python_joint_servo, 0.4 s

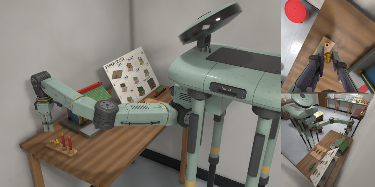R joints -63 101 84 64 83 100 143, 775 313 111, 0 0 -100, 56 -83 0, 18. Torso joints 578. Base. Camera -272 1043 893, 51 -73 -45, -82 -57 -1
arm.servo_j([-1.091, 1.759, 1.459, 1.123, 1.448, 1.752, 2.492])
arm.gripper.move(0.018)
torso.move(0.578)
base.move(0.000, 0.000, 0.000)

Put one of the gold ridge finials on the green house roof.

arm.servo_j([-1.074, 1.871, 1.377, 1.207, 1.350, 1.855, 2.353])
arm.gripper.move(0.014)
